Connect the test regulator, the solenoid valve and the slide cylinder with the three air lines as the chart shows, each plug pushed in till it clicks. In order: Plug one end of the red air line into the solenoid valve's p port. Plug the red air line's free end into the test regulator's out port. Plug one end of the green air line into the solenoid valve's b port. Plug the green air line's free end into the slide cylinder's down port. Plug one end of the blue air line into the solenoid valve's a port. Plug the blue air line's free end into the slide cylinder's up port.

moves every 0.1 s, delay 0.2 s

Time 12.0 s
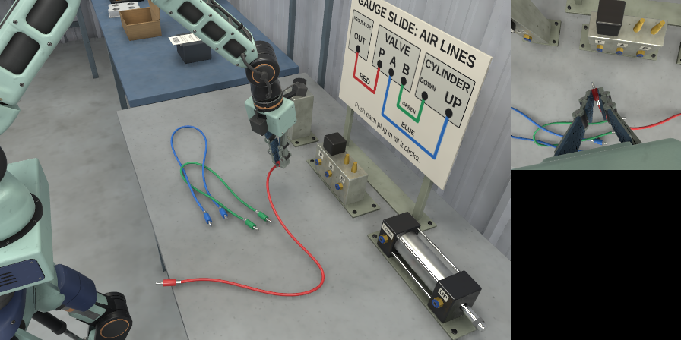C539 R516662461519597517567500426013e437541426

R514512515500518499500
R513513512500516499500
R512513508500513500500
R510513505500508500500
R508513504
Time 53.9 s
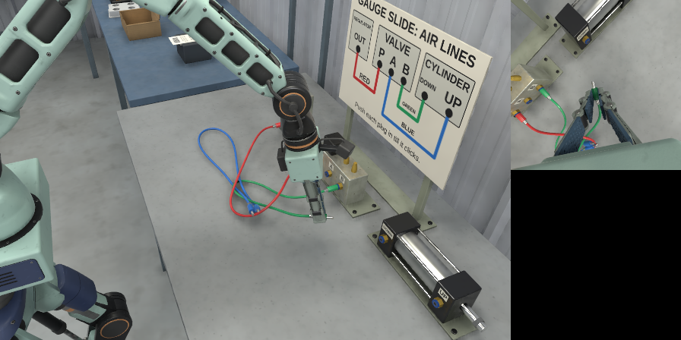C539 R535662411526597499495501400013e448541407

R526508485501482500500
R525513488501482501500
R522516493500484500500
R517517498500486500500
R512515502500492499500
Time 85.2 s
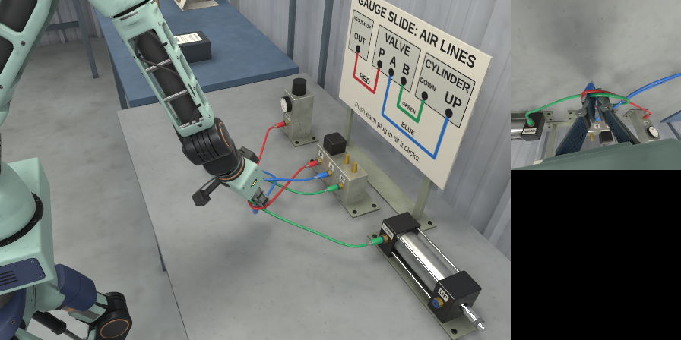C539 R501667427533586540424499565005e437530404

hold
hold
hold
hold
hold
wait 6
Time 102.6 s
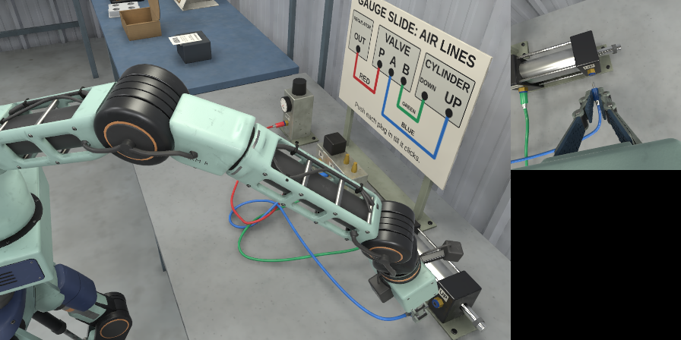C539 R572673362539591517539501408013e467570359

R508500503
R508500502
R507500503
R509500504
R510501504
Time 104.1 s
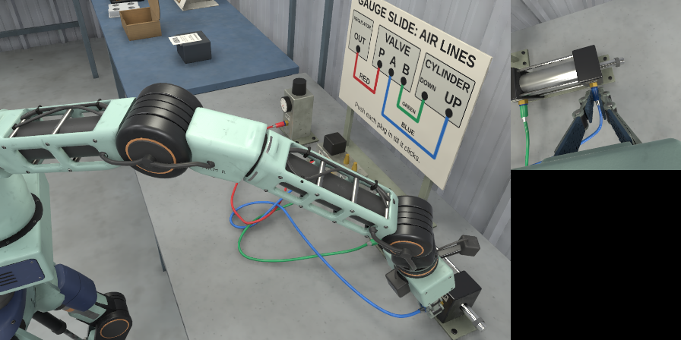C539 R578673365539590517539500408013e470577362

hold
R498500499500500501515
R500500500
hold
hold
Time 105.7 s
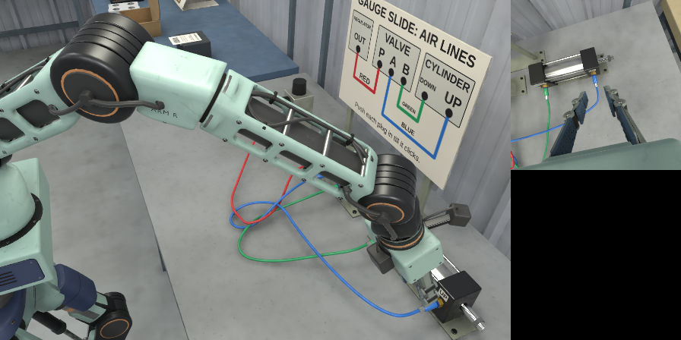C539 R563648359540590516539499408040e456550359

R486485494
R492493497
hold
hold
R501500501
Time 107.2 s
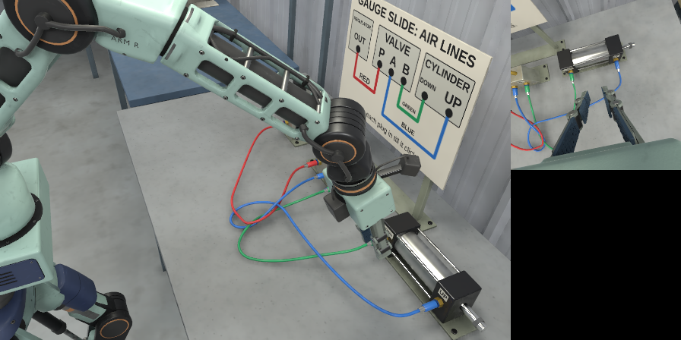C539 R549644383536592515539500408030e448537372

R486506550499500503500
R486506549499500502500
R486506549499500502500
R486507548499500502500
R486507549500500502500
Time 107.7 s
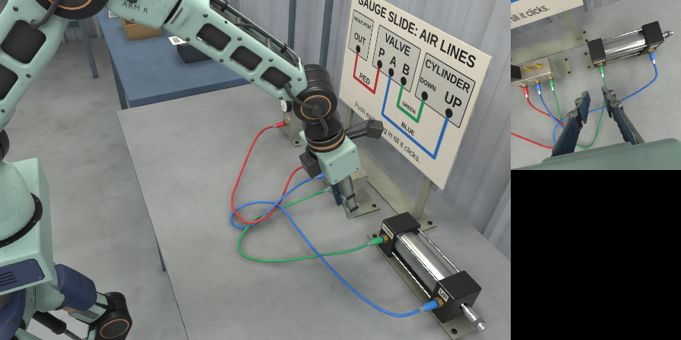C539 R541647410532594513538500408030e446535387

R486506548499500502500
R485506549499500503500
R486506549
R486506549500500502500
R486507548499500502500
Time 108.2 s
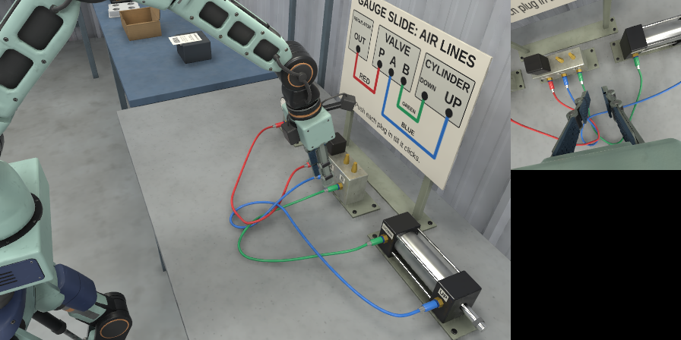C539 R533651437528595512538501408030e445537403

R487508549499500502500
R490511548499500502500
R496516542
R501521536500500501500
R506521523500500501500
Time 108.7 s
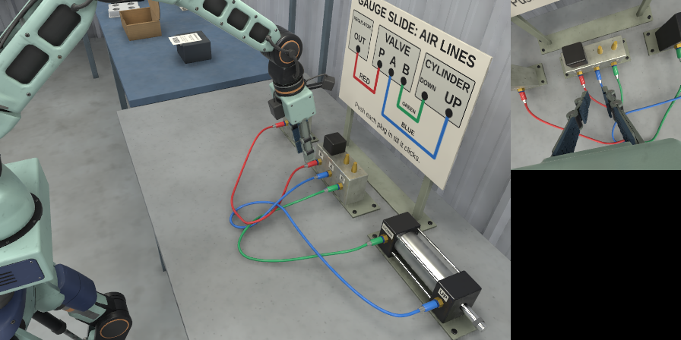C539 R528657463524596510538500407030e445544419

R508517512500500501500
R506510504
hold
hold
hold
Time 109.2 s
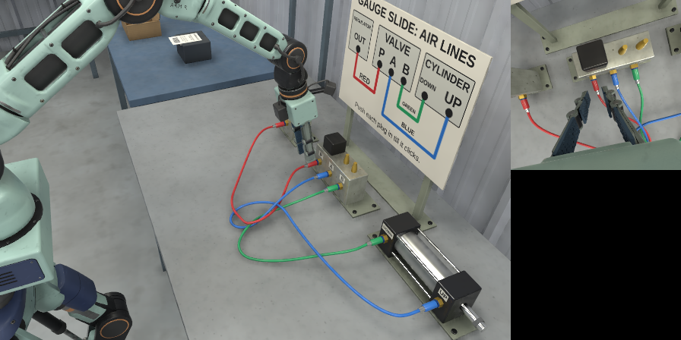C539 R530664470523597510538501407030e449553424

R502505500500499500497
R504511501
R506516502500500500500
R507517503
R506514502
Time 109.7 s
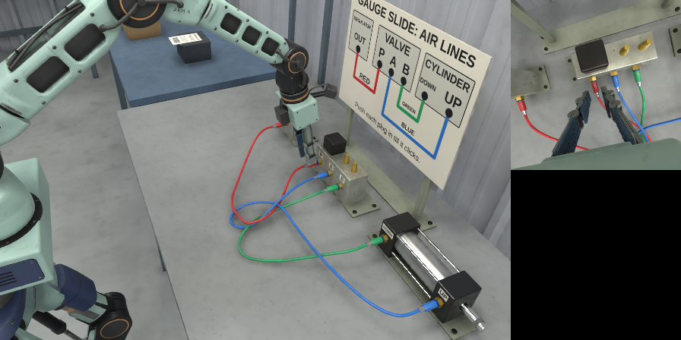C539 R532668470522597510538501408027e451556425

R504510501
R502504501
hold
hold
R500500500500500500473
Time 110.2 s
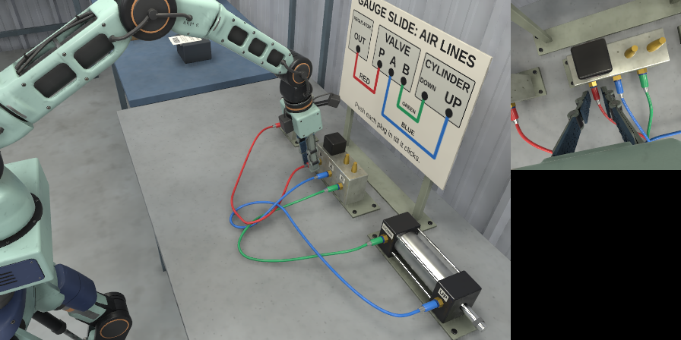C539 R534673471523597510538501408027e453560426

hold
hold
hold
hold
hold
hold
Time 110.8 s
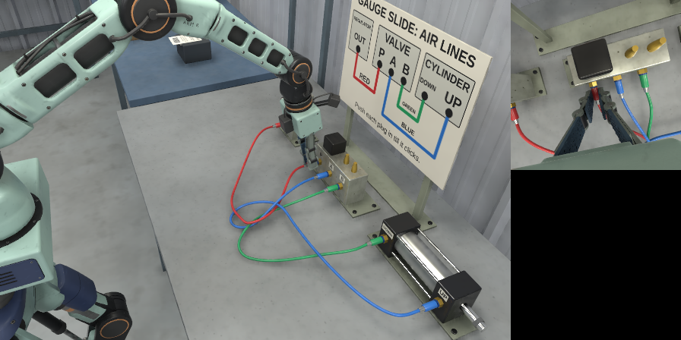C539 R534673471523597510538501408013e453560426

hold
R501499500
R502499501
R505500502
R508500503
R509500504
hold
R505500502
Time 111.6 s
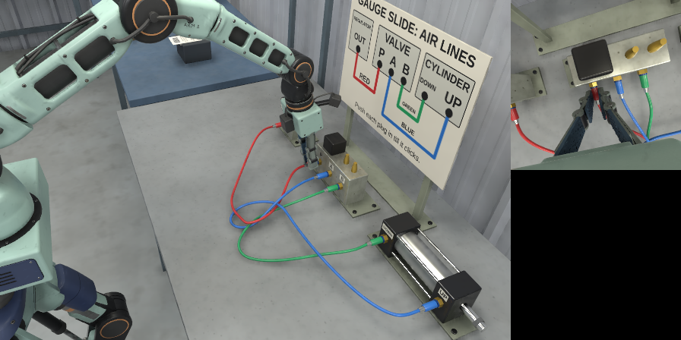C539 R534673471521597509538501408013e454562426

R502500500
R500500499
R498500499
hold
R498499499
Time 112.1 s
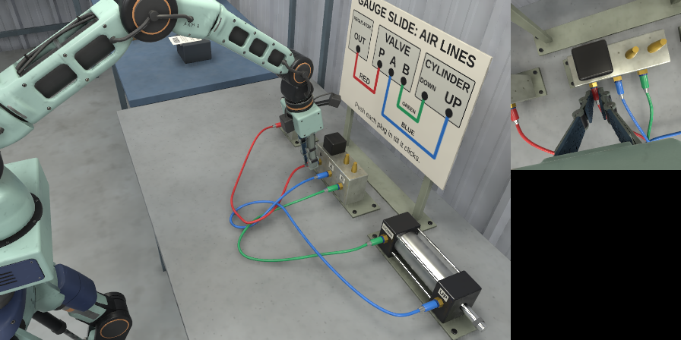C539 R534673471523597510538501408013e454560426

hold
hold
R499499499500500500515
R500500500
hold
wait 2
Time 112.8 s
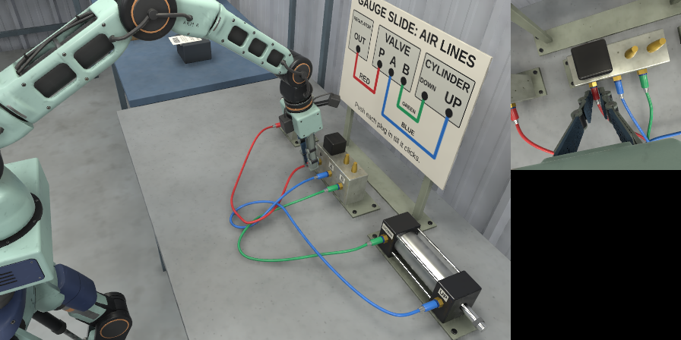C539 R534673471523597510538501408027e454560426

hold
R493489497500500500508
R486477496
R478469504501500499500
R472470515
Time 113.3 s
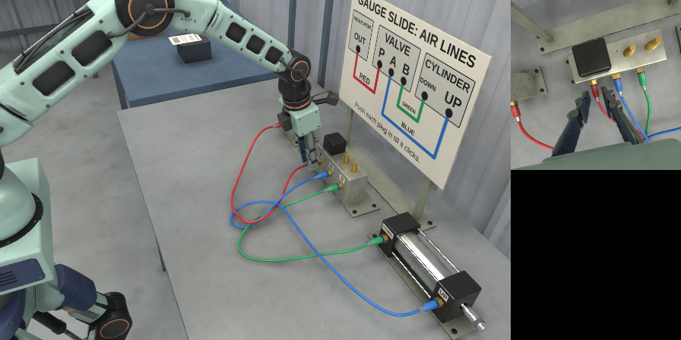C539 R531668470523597510538501408035e451555424

R472480528
R475492539500500499500
R476499546
R477500547500500499500
R478500545
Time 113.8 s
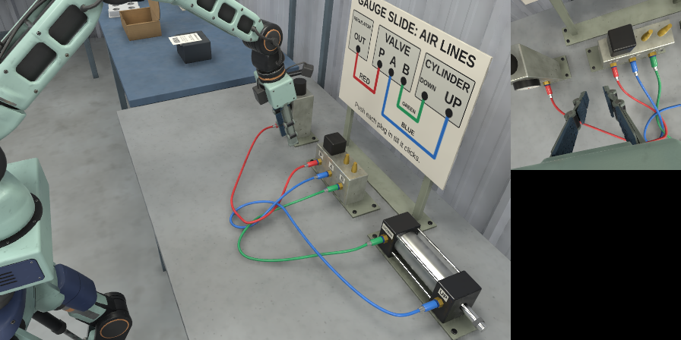C539 R516659487525596512538501408036e440548432

R479501546500500499500
R485505544
R492508540501500499500
R502511526
R509511514501500499500
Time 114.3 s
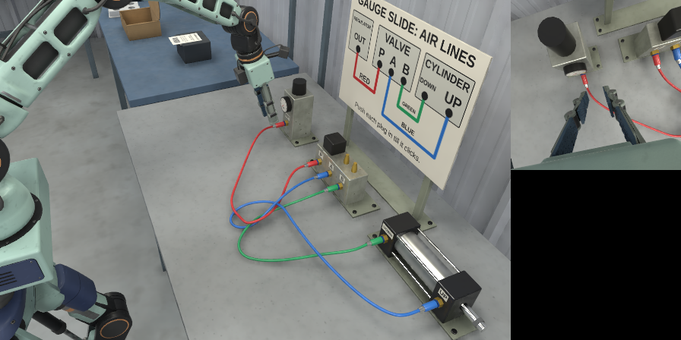C539 R507661511526596511538501408036e434557445

R507507505
R503503502
hold
hold
R503505501500500500491
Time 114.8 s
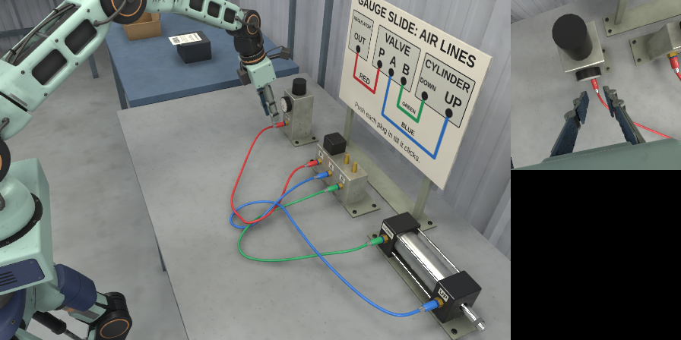C539 R510664514527596512538501408036e436563447

R506511502
R509516503
R510517504
R508514503
R505510502
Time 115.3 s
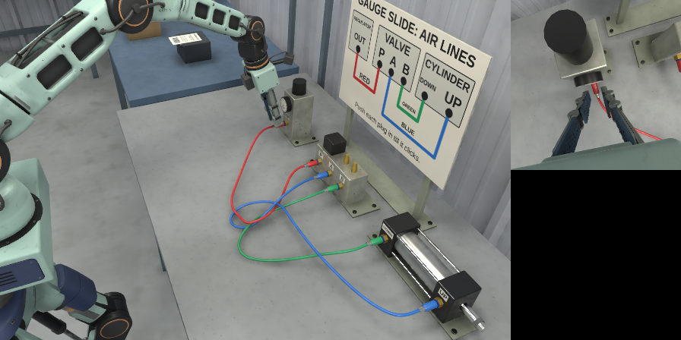C539 R513670516527596512538501407027e439570449

hold
R501502500
R500500500500500500473
hold
R500500500
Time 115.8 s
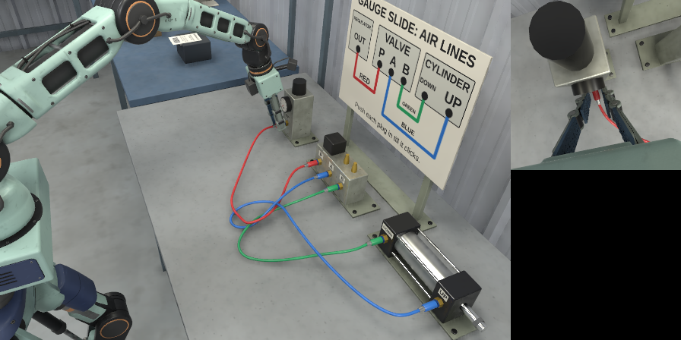C539 R515673516527596512538501407026e440573449

hold
hold
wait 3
R501500500
R502500500
R505500502
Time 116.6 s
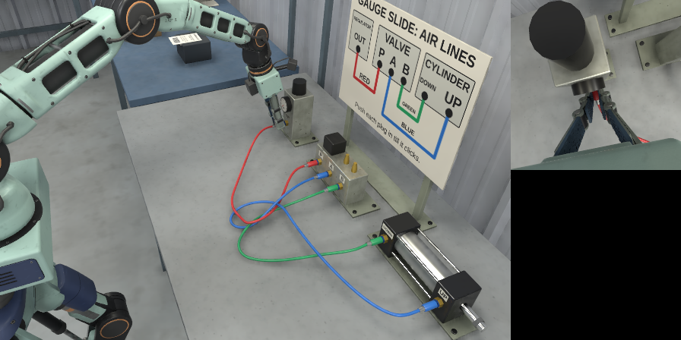C539 R515673516527596512538501408013e440573449

R507500503
R508500503501500499500
R508500503
R505500502
R501500500
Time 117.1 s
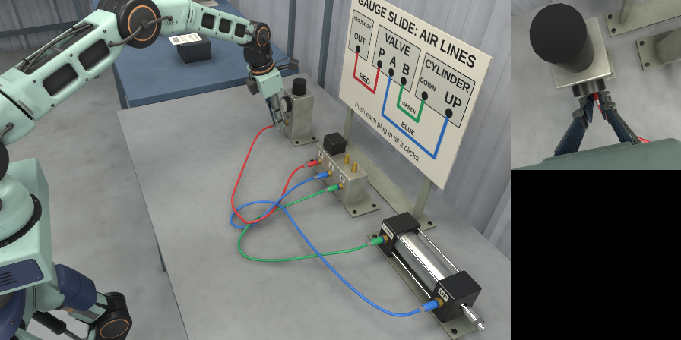C539 R515673517526596512538501408013e441575449

R499500499
R498500499
hold
R498500499
hold
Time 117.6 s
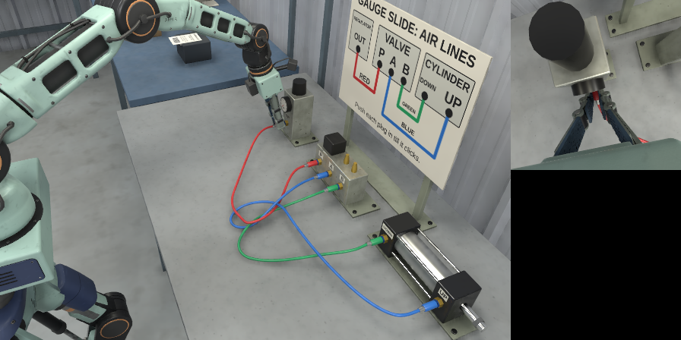C539 R515673517527595513538501408013e440572449

hold
R499500499500500500515
R500500499
hold
R500500501
R500500501
hold
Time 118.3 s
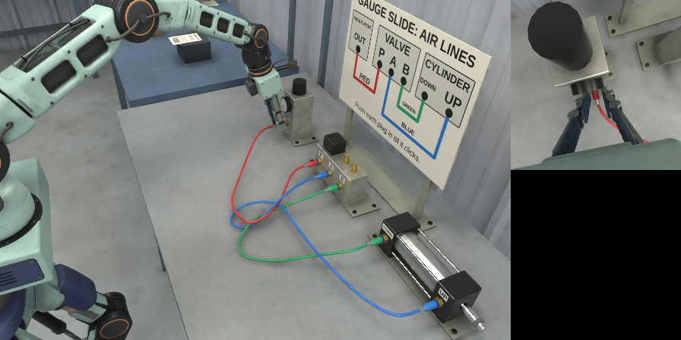C539 R515673516527595513538501408028e440572449

hold
R496489498500500500512
R492476497
R486465494
R481461491
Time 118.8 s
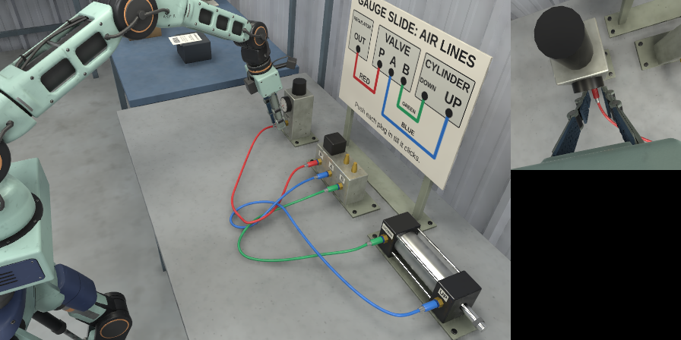C539 R513668516527595513538502408036e438567448

R477460490
R474462490
R473467489
R474471489
R479478492
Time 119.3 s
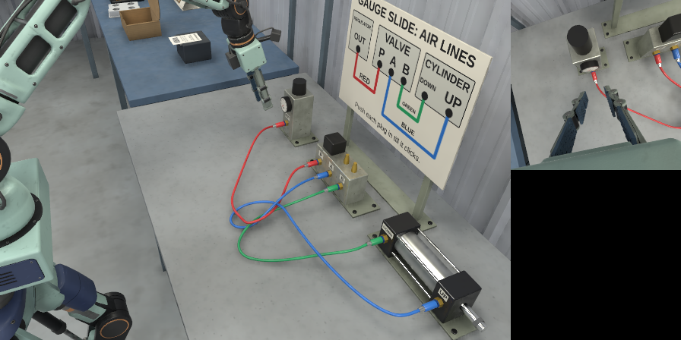C539 R500647510528595513539502408040e427546441

R486486495
R493493497
hold
hold
hold
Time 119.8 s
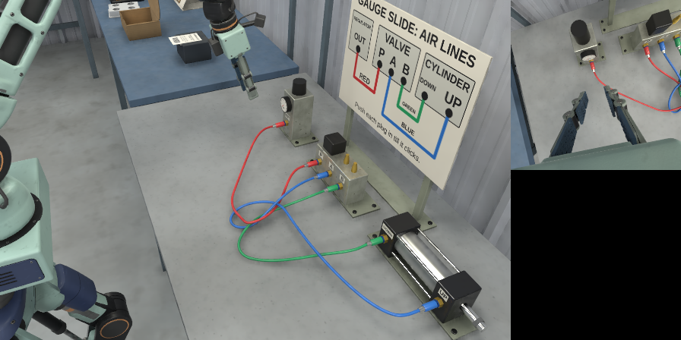C539 R494640508527595513539501408040e422539437

hold
hold
hold
hold
hold
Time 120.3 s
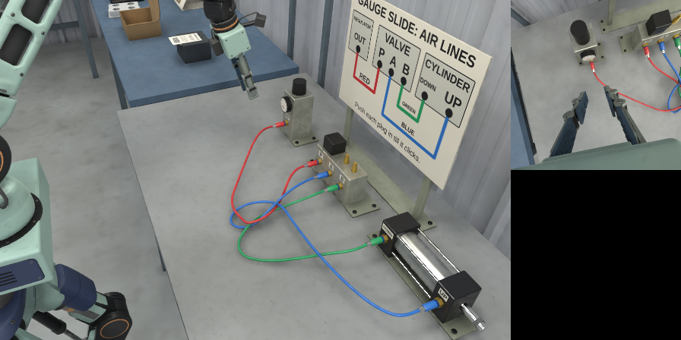C539 R494640508527595513538501408040e422539438

hold
hold
hold
hold
hold
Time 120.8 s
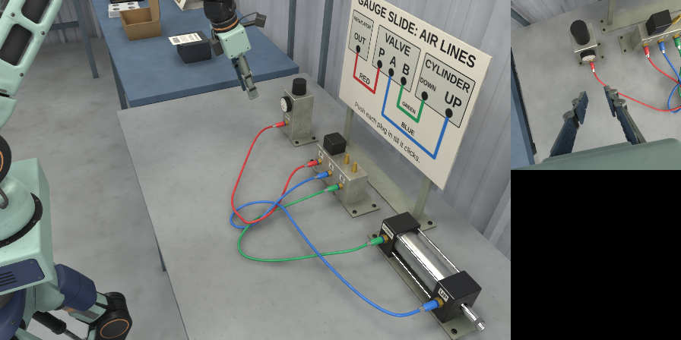C539 R494640508527595513538501408040e422539438

done
